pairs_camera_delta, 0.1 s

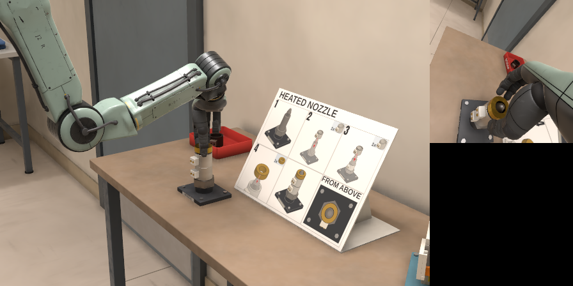R -31 5 1645, 1 94 34, -6 -34 94, 54, tips 19 19 148, 31 93 150, 8 92 149, -13 48 79. Camera 1561, -1 -94 -34

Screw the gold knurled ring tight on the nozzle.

position x=+0 y=-1 z=+0 rotation rx=-0.2 ry=-19.7 rz=-7.2 grip=-1 thumb thumb_x=+0 thumb_y=+0 thumb_z=+0 index index_x=+0 index_y=-1 index_z=+0 middle middle_x=+0 middle_y=+1 middle_z=+0 ring ring_x=-1 ring_y=+0 ring_z=-1
